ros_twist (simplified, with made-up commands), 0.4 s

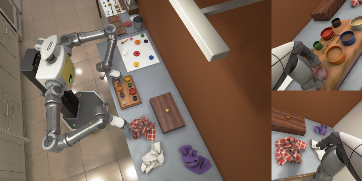R 577 -458 1116, 0 0 -100, 97 -26 0, 104, tips 9 -10 133, 25 112 135, 7 113 135, -11 113 131. L 502 21 912, 0 3 -100, -100 4 0, 36, tips 14 -24 134, 26 -76 135, 7 -77 135, -11 -44 69. Base. Camera 723 -833 2366, -3 46 -89, 100 1 -3

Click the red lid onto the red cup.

right_twist: {linear: {x: 0.000, y: 0.000, z: 0.000}, angular: {x: 0.00, y: 0.00, z: 0.00}}
right_gripper: {position: 0.104}
right_thumb: {thumb_x: 0.000, thumb_y: 0.000, thumb_z: 0.000}
right_index: {index_x: 0.000, index_y: 0.000, index_z: 0.000}
right_middle: {middle_x: 0.000, middle_y: 0.000, middle_z: 0.000}
right_ring: {ring_x: 0.000, ring_y: 0.000, ring_z: 0.000}
left_twist: {linear: {x: 0.071, y: 0.141, z: 0.079}, angular: {x: 0.01, y: 0.00, z: 0.11}}
left_gripper: {position: 0.036}
left_thumb: {thumb_x: 0.000, thumb_y: 0.000, thumb_z: 0.000}
left_index: {index_x: 0.000, index_y: 0.000, index_z: 0.000}
left_middle: {middle_x: 0.000, middle_y: 0.000, middle_z: 0.000}
left_ring: {ring_x: 0.000, ring_y: 0.000, ring_z: 0.003}
cmd_vel: {linear: {x: 0.000, y: 0.000}, angular: {z: 0.000}}
